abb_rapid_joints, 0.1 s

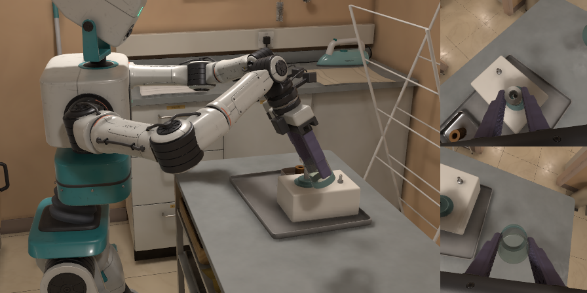R joints 101 57 -80 99 -102 91 -153, 566 -322 217, 44 -7 -89, 20 -96 18, 51. L joints 87 -2 -68 68 -118 84 32, 597 -114 184, 42 -28 -86, -55 -84 0, 31. Torso joints 374. Base. Camera 166 -1543 758, 13 92 -36, 99 -14 0
T_ROB_R: MoveAbsJ [100.7,56.5,-80.4,99.2,-102.2,90.6,-153.1], vmax, fine, tool0;
T_ROB_R: g_MoveTo 51.5;
T_ROB_L: MoveAbsJ [87.5,-1.9,-68.0,67.6,-117.6,83.7,31.9], vmax, fine, tool0;
T_ROB_L: g_MoveTo 31.0;
Set_torso [374.0];
Set_base [0.0,0.0,0.0];

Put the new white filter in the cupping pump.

T_ROB_R: g_MoveTo 43.0;
T_ROB_L: MoveAbsJ [87.5,-2.6,-68.2,66.5,-118.0,82.9,31.8], vmax, fine, tool0;
T_ROB_L: g_MoveTo 26.1;
Set_base [0.1,0.0,0.0];
